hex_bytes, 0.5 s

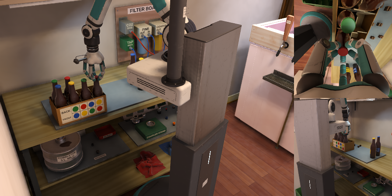R -269 663 1289, 0 100 0, 23 0 97, 30, tips 0 -22 146, 22 -7 146, 14 19 147, -13 19 147, -21 -6 147. Base. Camera 888, 0 52 85, 100 -1 0

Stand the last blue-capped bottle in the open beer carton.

76E9965D3800800800AAF8007AD8018447E97FF82D83F8047CF83E7FF7B27E77FF800800800
